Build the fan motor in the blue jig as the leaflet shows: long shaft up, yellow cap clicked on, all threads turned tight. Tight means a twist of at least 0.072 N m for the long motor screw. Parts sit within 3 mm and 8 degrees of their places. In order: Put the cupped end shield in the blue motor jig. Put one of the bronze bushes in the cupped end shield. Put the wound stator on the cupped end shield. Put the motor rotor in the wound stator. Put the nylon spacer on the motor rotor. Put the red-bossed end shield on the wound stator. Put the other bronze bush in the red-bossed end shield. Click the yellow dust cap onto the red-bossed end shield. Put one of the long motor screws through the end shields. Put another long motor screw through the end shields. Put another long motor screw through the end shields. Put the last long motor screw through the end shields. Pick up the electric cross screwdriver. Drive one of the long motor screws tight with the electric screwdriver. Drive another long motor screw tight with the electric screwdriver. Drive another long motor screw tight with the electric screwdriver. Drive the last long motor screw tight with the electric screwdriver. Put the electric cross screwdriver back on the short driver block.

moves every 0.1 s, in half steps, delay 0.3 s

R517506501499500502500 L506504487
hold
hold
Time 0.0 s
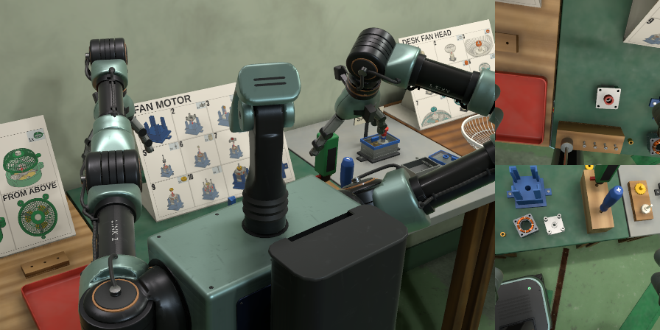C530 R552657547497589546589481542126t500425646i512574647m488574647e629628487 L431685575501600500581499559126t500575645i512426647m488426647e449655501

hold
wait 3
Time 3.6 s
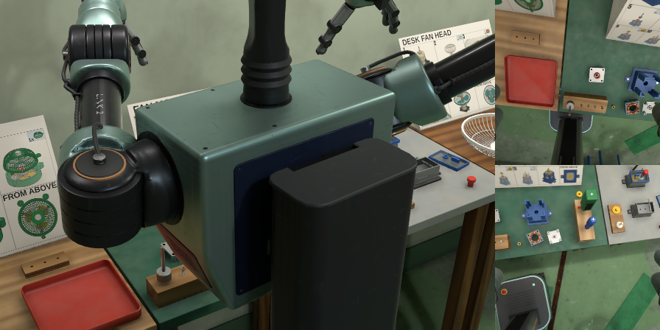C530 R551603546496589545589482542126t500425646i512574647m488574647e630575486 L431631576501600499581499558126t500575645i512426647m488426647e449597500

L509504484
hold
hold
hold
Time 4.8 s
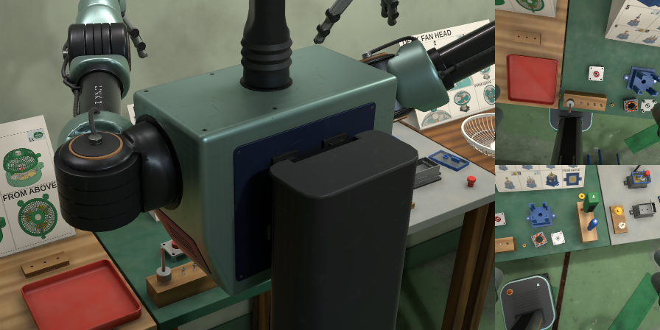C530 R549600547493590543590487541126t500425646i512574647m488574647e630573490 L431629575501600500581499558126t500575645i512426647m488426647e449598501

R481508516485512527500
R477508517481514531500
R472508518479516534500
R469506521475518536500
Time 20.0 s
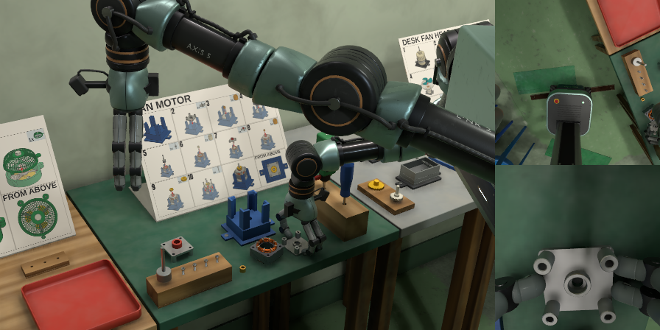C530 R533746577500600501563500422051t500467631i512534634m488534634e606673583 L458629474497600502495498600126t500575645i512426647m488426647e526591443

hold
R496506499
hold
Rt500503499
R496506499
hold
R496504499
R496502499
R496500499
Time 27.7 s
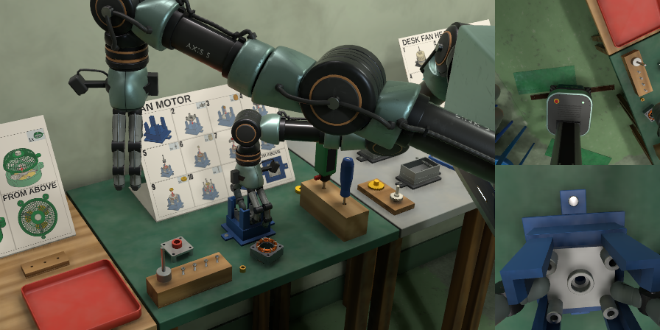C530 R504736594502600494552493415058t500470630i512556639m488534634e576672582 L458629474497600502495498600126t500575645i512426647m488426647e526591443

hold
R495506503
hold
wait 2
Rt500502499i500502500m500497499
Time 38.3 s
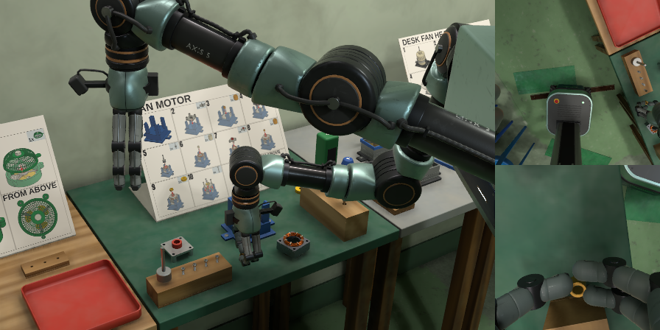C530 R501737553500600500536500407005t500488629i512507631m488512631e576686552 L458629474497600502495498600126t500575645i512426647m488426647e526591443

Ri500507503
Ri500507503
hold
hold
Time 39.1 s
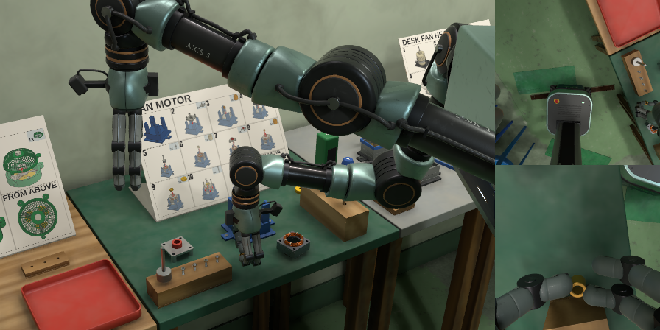C530 R502737553501600500536500407011t500487629i512520637m488511631e576686552 L458629474497600502495498600126t500575645i512426647m488426647e526591443

R495462530500534503500i500510502
R496462533500538503500i500508502
R496466536500540503500
R497472534500538503500
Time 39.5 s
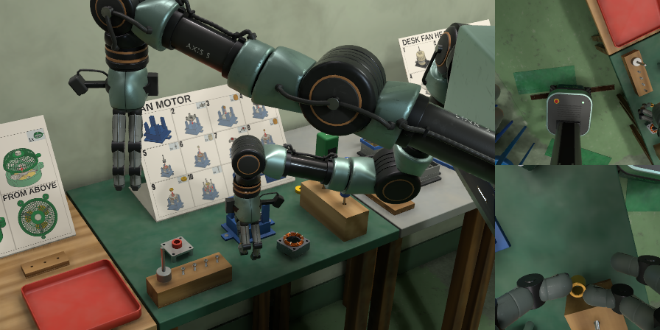C530 R501730557498600501520501402021t500487630i512539642m488511631e577685558 L458629474497600502495498600126t500575645i512426647m488426647e526591443

R496474536499538502500
R496478536499538502500
R497482537499540502500
R497486537499540502500
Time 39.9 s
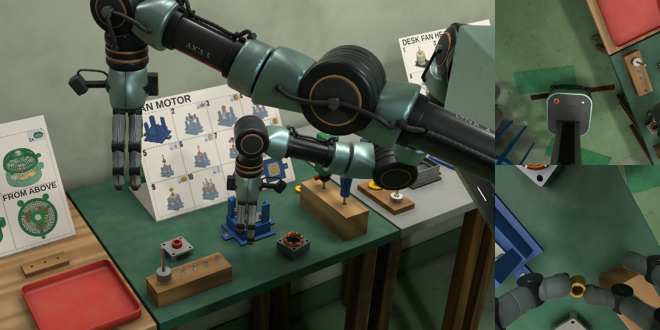C530 R502722565496600502492501400024t500487630i512544643m488511631e577681568 L458629474497600502495498600126t500575645i512426647m488426647e526591443

R497488537499538502500
R497492537498538499500
R497496537498540499500
R495500537498540499500
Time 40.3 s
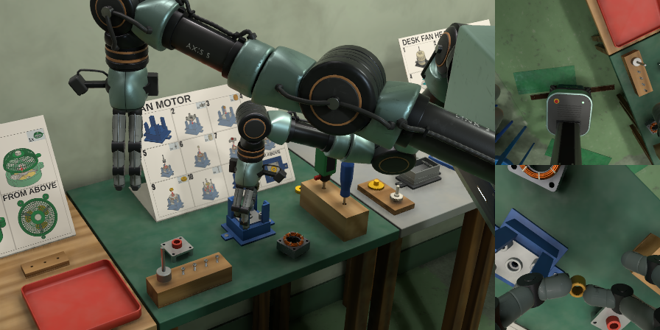C530 R502718573496600501464500407024t500487630i512545644m488511631e578677576 L458629474497600502495498600126t500575645i512426647m488426647e526591443

R496504539498538499500
R496508539498538499500
R496512541498538499500
R496516539498538499500
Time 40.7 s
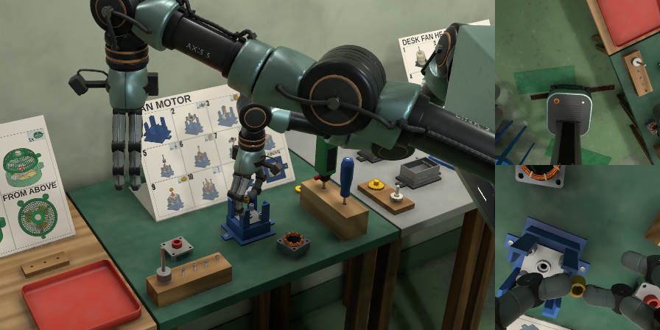C530 R503716580497600501440499420024t500487630i512545644m488511631e578672582 L458629474497600502495498600126t500575645i512426647m488426647e526591443

R494522535500534497500
R494526529500526497500
R493532520501516498500
R495538512503510500500
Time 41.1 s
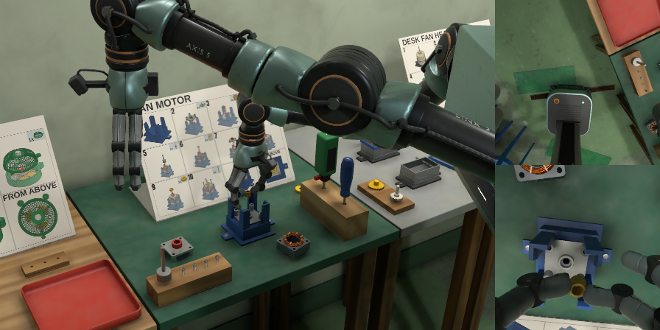C530 R504718588499600500421499439024t500487630i512545644m488511631e579669586 L458629474497600502495498600126t500575645i512426647m488426647e526591443

R496546505
R494548500
R494544500500500500500
R494538500
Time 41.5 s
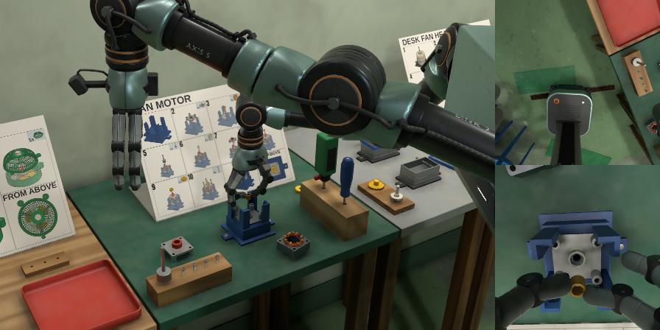C530 R504725592500600500414500448024t500487630i512545644m488511631e578671585 L458629474497600502495498600126t500575645i512426647m488426647e526591443

R496524502
hold
hold
R494504500
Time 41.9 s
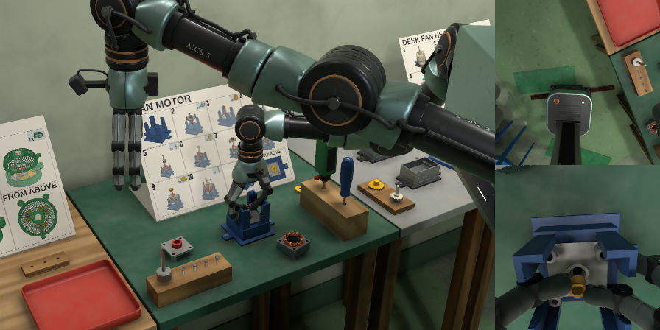C530 R504733592500600499414500448024t500487630i512545644m488511631e578673582 L458629474497600502495498600126t500575645i512426647m488426647e526591443

R494506500
R493512499
R494516498
R494514500
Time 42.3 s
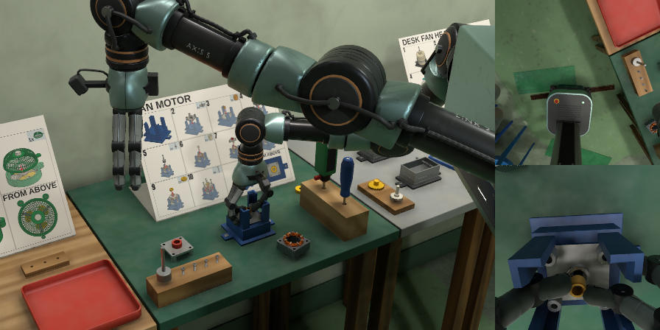C530 R504733592500600500415500448024t500487630i512545644m488511631e578673582 L458629474497600502495498600126t500575645i512426647m488426647e526591443

R494508500
hold
hold
hold
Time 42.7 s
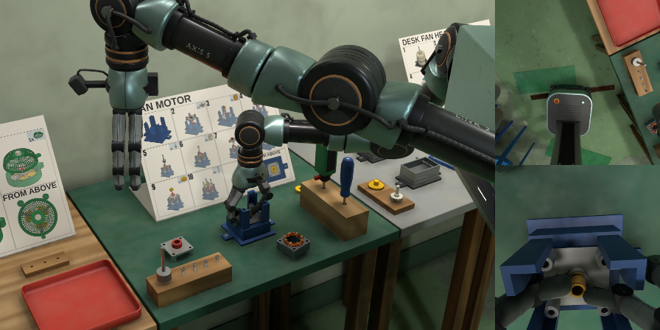C530 R504734592500600500415500448024t500487630i512545644m488511631e578673581 L458629474497600502495498600126t500575645i512426647m488426647e526591443

R497508500
hold
R497508503
R495506503
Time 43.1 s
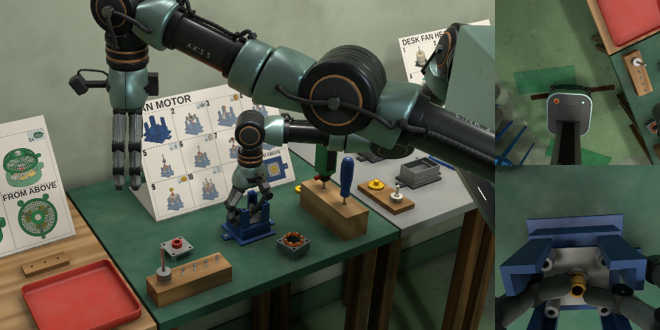C530 R504734591500600500415500448024t500487630i512545644m488511631e578673581 L458629474497600502495498600126t500575645i512426647m488426647e526591443

R493506502
R492504501
R493504499
hold
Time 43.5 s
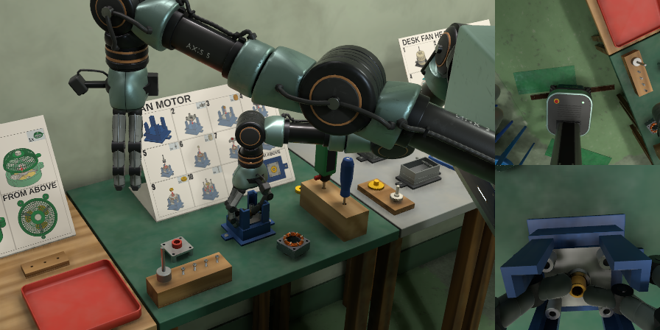C530 R504735592500600500415500448024t500487630i512545644m488511631e578673581 L458629474497600502495498600126t500575645i512426647m488426647e526591443

R494506500
R497508500
hold
hold
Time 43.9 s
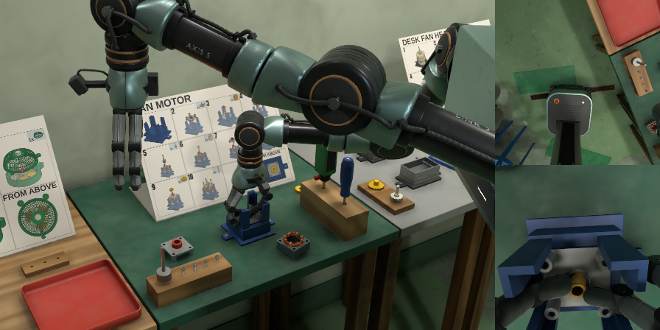C530 R504735592500600500415500448024t500487630i512545644m488511631e578674581 L458629474497600502495498600126t500575645i512426647m488426647e526591443

hold
R494506500
R494508500
hold
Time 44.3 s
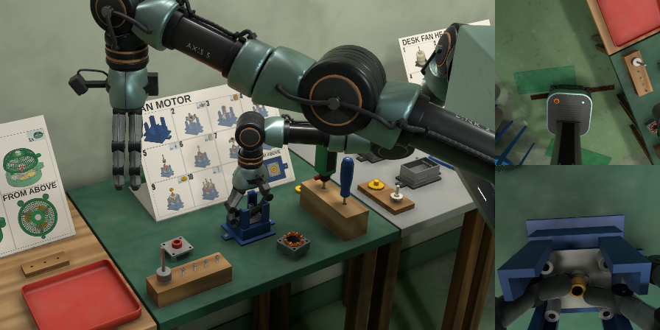C530 R504735592500600500415500448024t500487630i512545644m488511631e578674581 L458629474497600502495498600126t500575645i512426647m488426647e526591443

Ri500506502
hold
Ri500506502
Rt500505498m500493497
Rt500502499i500499500m500498499
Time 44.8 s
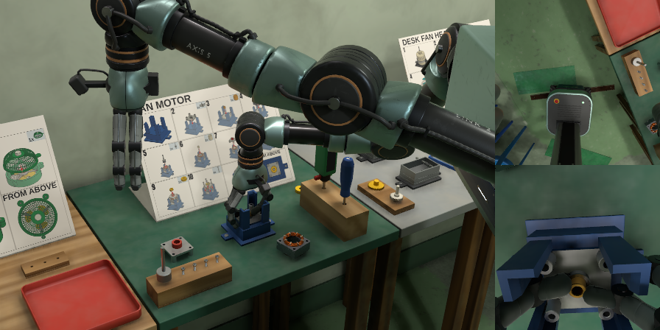C530 R504735591500600500415500448026t500487630i512550645m488511631e578674581 L458629474497600502495498600126t500575645i512426647m488426647e526591443

Rt500499500i500497500m500501500
Rt500498500i500499500m500502500
Rt500496500i500502500m500504500
R496506502t500495501i500504500m500505501
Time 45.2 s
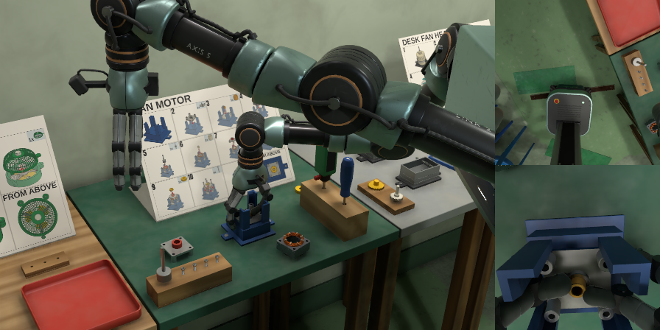C530 R504735591500600500415500448028t500486630i512551646m488511631e578674581 L458629474497600502495498600126t500575645i512426647m488426647e526591443

Rt500481504i500509500m500517501
Rt500472512i500515500m500535515
Rt500469515i500512501m500540516
Rt500481512i500504501m500523512
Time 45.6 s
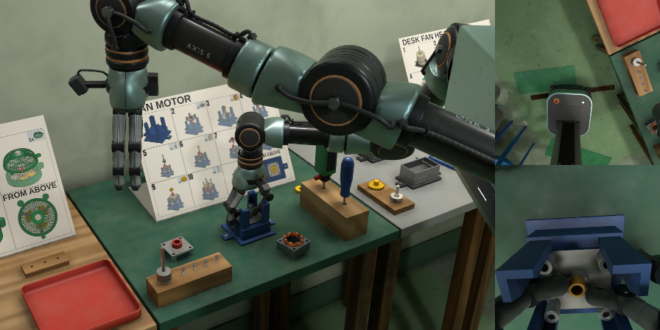C530 R504735592500600500415500448034t500483630i512553646m488515630e578674581 L458629474497600502495498600126t500575645i512426647m488426647e526591443

R494510500t500491505i500497501m500506504
Rt500500501i500493500m500496501
Rt500502499i500493500m500496500
Rt500501500i500493500m500497500
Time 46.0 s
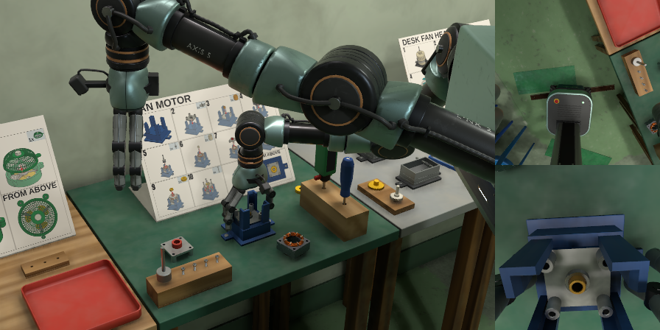C530 R504736591500600500415500448089t500451646i512564647m488551647e578674581 L458629474497600502495498600126t500575645i512426647m488426647e526591443

Rt500501500i500493500
Rt500494500i500498500
Ri500496500
Ri500495500
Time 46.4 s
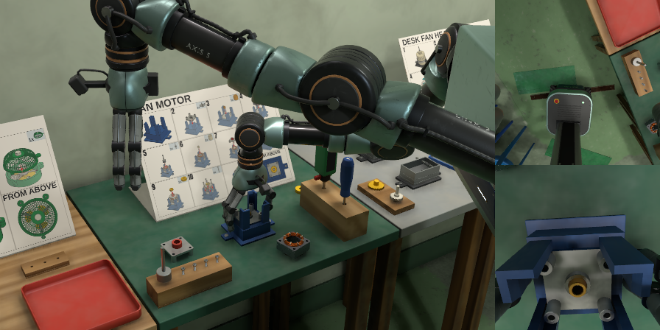C530 R504736592500600500415500448083t500452646i512555647m488547647e578674581 L458629474497600502495498600126t500575645i512426647m488426647e526591443

hold
Ri500495500
Rt500506500i500498500m500497500
Rt500516499i500492500m500490499
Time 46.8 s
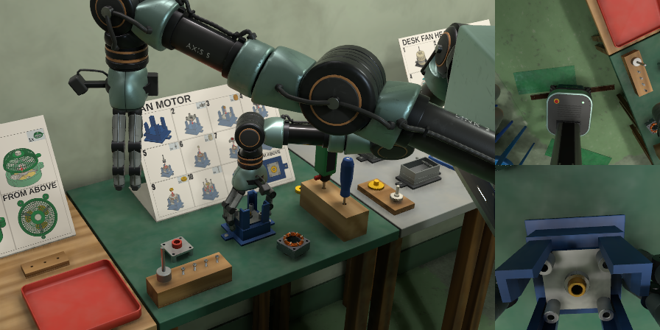C530 R504736592500600500415500448085t500446646i512551647m488547647e578674581 L458629474497600502495498600126t500575645i512426647m488426647e526591443

Rt500523499i500486500m500484499
Rt500518499i500488500m500486499
Rt500514499m500487499
Rt500510499i500494499m500490499
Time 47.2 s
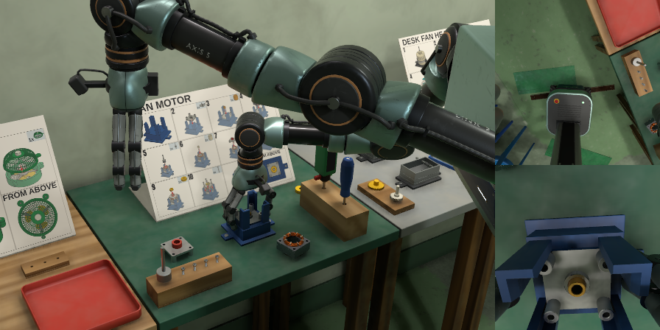C530 R504736592500600500415500448075t500453645i512546647m488545647e578674581 L458629474497600502495498600126t500575645i512426647m488426647e526591443

R494504500t500506500i500496500m500493500
R494502500t500504500i500498500m500494500
R494500500t500503500i500499500m500496500
R496496502t500502500i500500499
R496492502t500501500i500501500m500497500
R494486500t500502500i500499500m500497498
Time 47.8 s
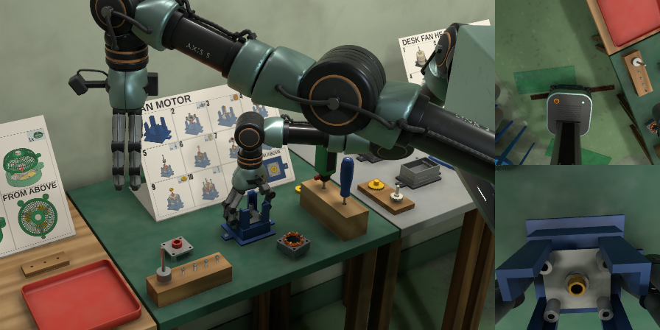C530 R504735592500600500415500448075t500453646i512546647m488545647e578674581 L458629474497600502495498600126t500575645i512426647m488426647e526591443

R494476500t500498500i500501500m500504500
R494464500
R494458500
R494464500
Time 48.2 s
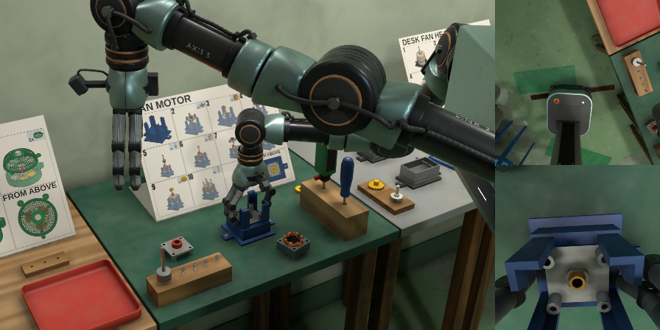C530 R504732592500600500414500448071t500455646i512545647m488541646e578672582 L458629474497600502495498600126t500575645i512426647m488426647e526591443

R493476502t500499500
R493490502
hold
R494504500
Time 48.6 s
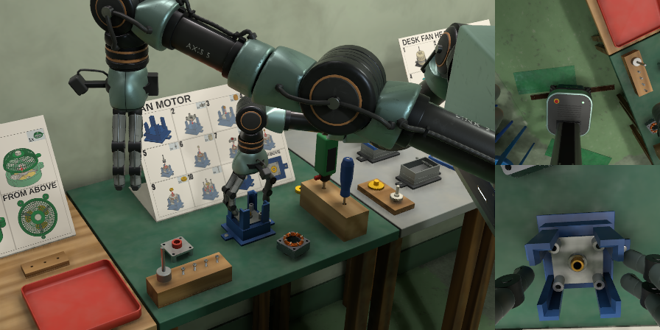C530 R504723592500600500415500448076t500453646i512546646m488546647e578670586 L458629474497600502495498600126t500575645i512426647m488426647e526591443

hold
R496504499
R501496493502498501500
R510486485502496504500
R526480472503494505500
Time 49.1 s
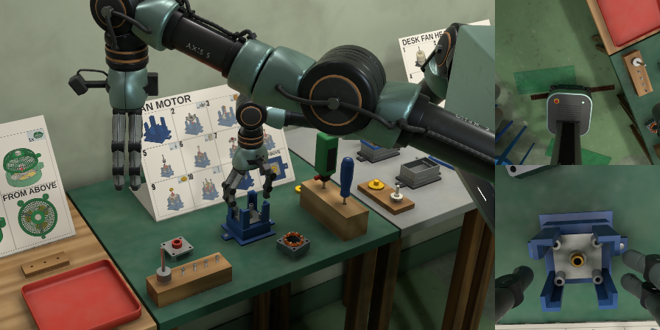C530 R504722592500600500415500448076t500453646i512546646m488546647e578670586 L458629474497600502495498600126t500575645i512426647m488426647e526591443

R542480457503490505500
R558494444503484503500
R566510438500480500500
R564528439498480496500
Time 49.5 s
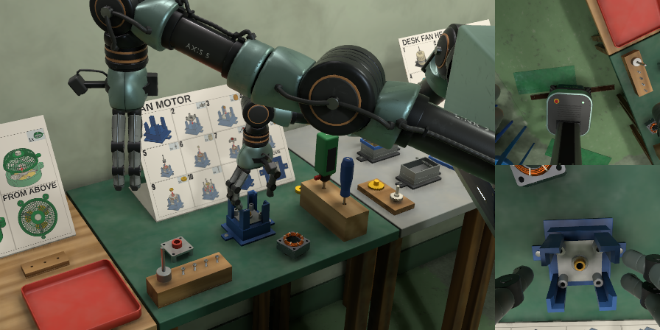C530 R509718587497600501416499445076t500453646i512546646m488546647e586667591 L458629474497600502495498600126t500575645i512426647m488426647e526591443

R559540445497482495500
R543546458498488496500
R529544472500492497500
R510538485
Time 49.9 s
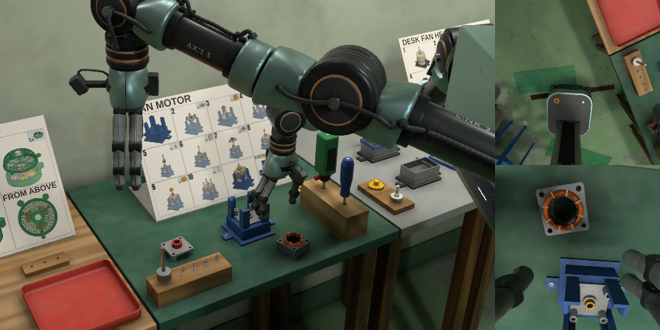C530 R525721574498600500426499433076t500453646i512546646m488546647e598667592 L458629474497600502495498600126t500575645i512426647m488426647e526591443

R500534494
R493522499
hold
hold
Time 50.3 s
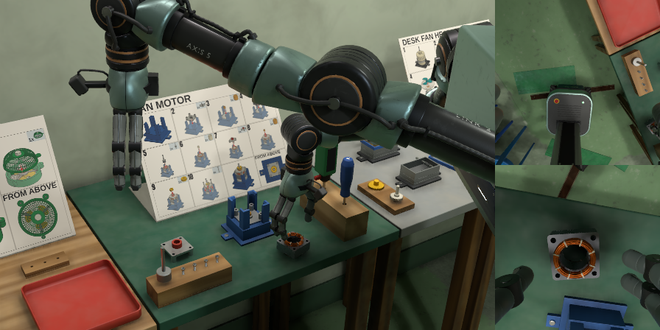C530 R530728570500600500428499430076t500453646i512546646m488546647e603670587 L458629474497600502495498600126t500575645i512426647m488426647e526591443

hold
hold
hold
hold
R494504498
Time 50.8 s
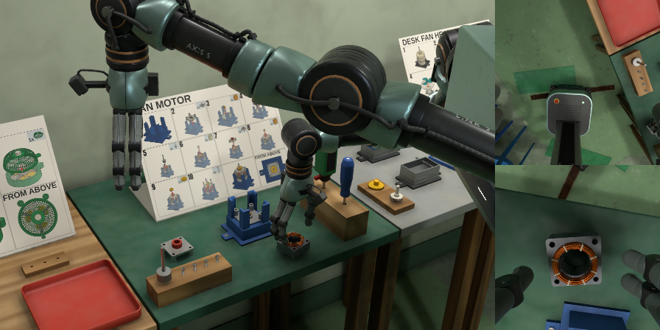C530 R530729570500600500428499430076t500453646i512546646m488546647e603671587 L458629474497600502495498600126t500575645i512426647m488426647e526591443

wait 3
R493518499
R494530500501498498500
R497542500
R499544502
R499538502
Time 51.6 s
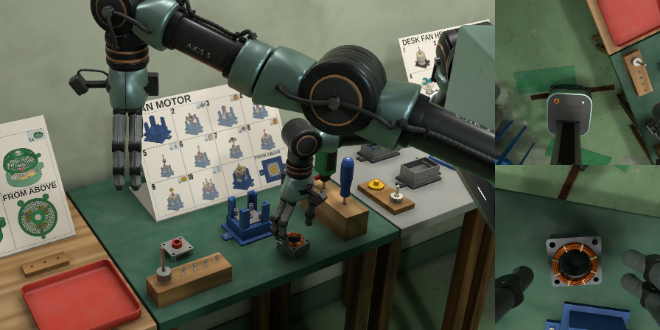C530 R530731570500600499428499430076t500453646i512546646m488546647e603672586 L458629474497600502495498600126t500575645i512426647m488426647e526591443

R497530500
hold
R494510498
hold
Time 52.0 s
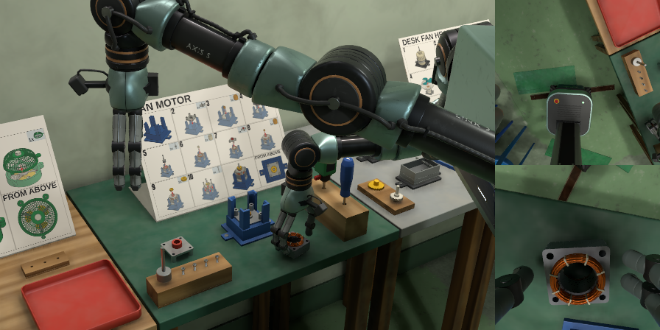C530 R531738570500600500429500430076t500453646i512546646m488546647e605675582 L458629474497600502495498600126t500575645i512426647m488426647e526591443

hold
hold
hold
Rt500519500i500511500m500486500
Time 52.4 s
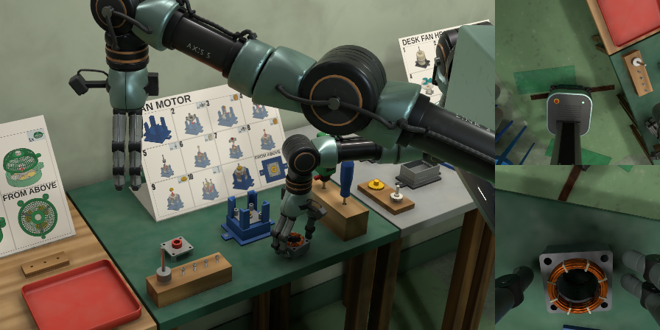C530 R531739570500600500429500430076t500453646i512546646m488546647e605675581 L458629474497600502495498600126t500575645i512426647m488426647e526591443

Rt500515502m500491502
Rt500519500i500510500m500484499
Rt500519498i500508500m500485498
Rt500521495i500507500m500484497
Ri500506500
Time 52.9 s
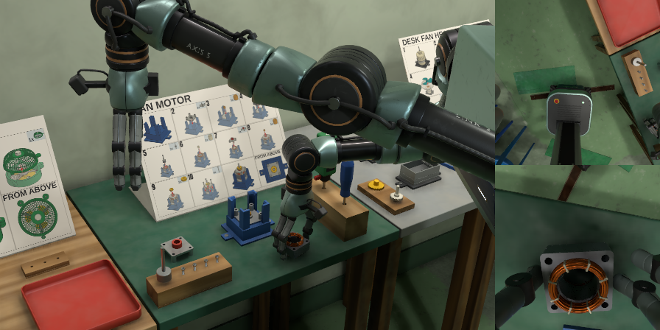C530 R531739571500600500429500430064t500466647i512556647m488537648e605675581 L458629474497600502495498600126t500575645i512426647m488426647e526591443

Rt500518496m500482497
Rt500516496m500480497
R496504499
Rm500479497
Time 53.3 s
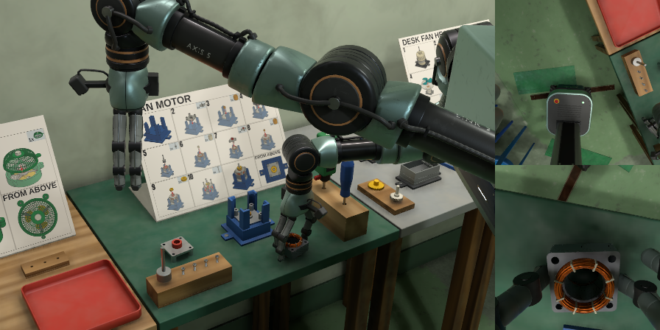C530 R531739570500600500429500430064t500471647i512564647m488540647e605675581 L458629474497600502495498600126t500575645i512426647m488426647e526591443

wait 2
R494494500
R494484500
R493472499
R494468498
R493468496
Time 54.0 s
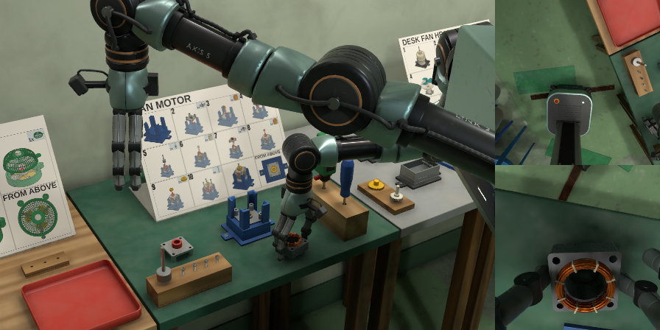C530 R531737571500600500429500430064t500471647i512564647m488540648e604674582 L458629474497600502495498600126t500575645i512426647m488426647e526591443

R493478499
hold
R493500499502500501500
hold
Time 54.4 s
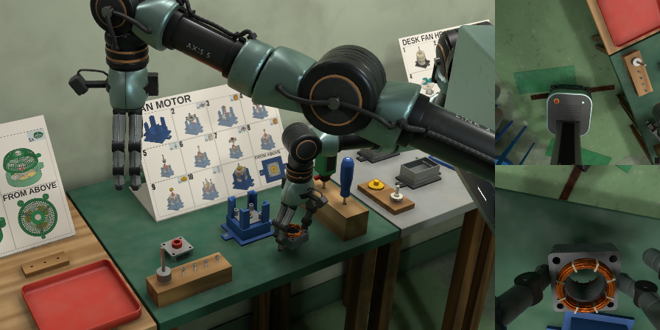C530 R531731571500600500429500430064t500471647i512564647m488540648e604671587 L458629474497600502495498600126t500575645i512426647m488426647e526591443

hold
R486490501
R476476506502502504500
R465458510503506505500
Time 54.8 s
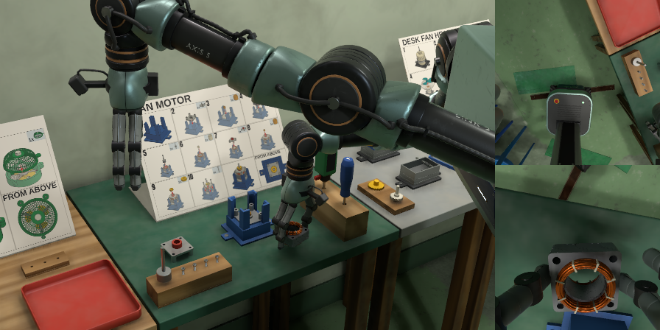C530 R531730571500600500429500429064t500471647i512564647m488540648e604671587 L458629474497600502495498600126t500575645i512426647m488426647e526591443

R457444513503510505500
R447434523503514505500
R440436531503516505500
R431452544502518504500
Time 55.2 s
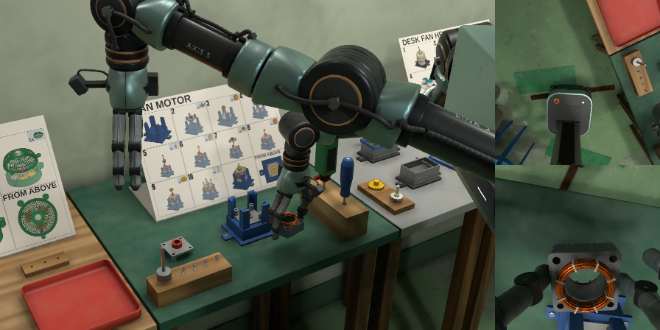C530 R526721573498600501427499432064t500471647i512564647m488540648e599666592 L458629474497600502495498600126t500575645i512426647m488426647e526591443

R429476556500516503500
R429498563500514500500
R434514559501512498500
R448524545501508498500
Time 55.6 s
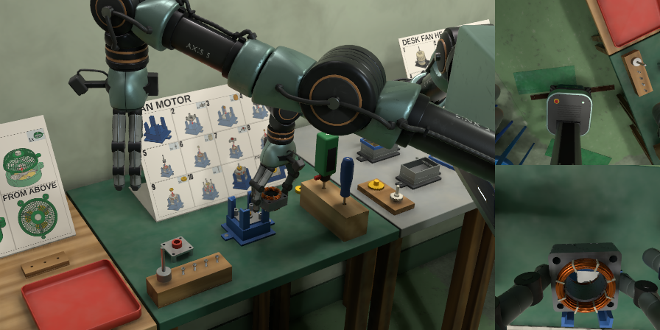C530 R515711582496600501420497441064t500471647i512564647m488540648e590661596 L458629474497600502495498600126t500575645i512426647m488426647e526591443

R466526531501506498500
R480526517
R489524507
R493516502
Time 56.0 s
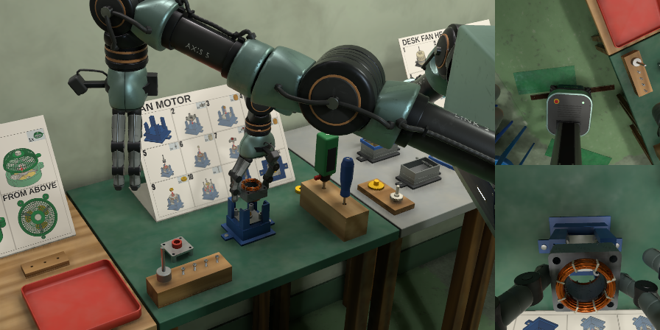C530 R506715591498600500416499446064t500471647i512564647m488540648e581665591 L458629474497600502495498600126t500575645i512426647m488426647e526591443

hold
R493502502
R493502499502500501500
R493504499
